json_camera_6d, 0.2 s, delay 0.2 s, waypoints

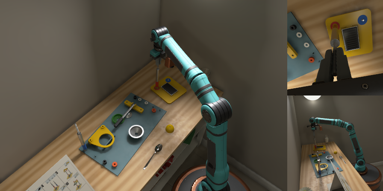R 95 -211 1577, 0 63 77, 75 -51 42, 7. Base. Camera 1347, 0 -64 -77
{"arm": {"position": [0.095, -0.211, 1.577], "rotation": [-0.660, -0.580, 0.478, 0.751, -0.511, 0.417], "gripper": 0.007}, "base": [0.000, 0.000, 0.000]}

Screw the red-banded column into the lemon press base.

{"arm": {"position": [0.095, -0.212, 1.577], "rotation": [-0.666, -0.575, 0.475, 0.746, -0.516, 0.421], "gripper": 0.018}, "base": [0.000, 0.000, 0.000]}
